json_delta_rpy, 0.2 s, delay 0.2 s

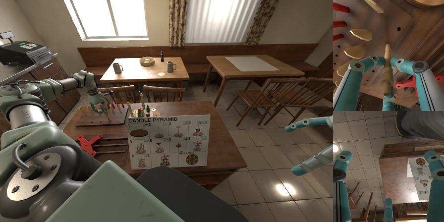R 402 -204 391, 0 0 -100, 0 100 0, 142, tips 0 -82 147, 71 41 147, -71 41 147. L 323 705 135, 0 0 -100, 11 -99 0, 13, tips 0 13 145, 13 -7 146, -13 -7 145. Base. Head 33 44. Camera 94 47 667, 60 39 -70, 54 -84 0

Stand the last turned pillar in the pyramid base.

{"left": {"position": {"x": 13.6, "y": -3.5, "z": 33.9}, "grip": 0.00}}
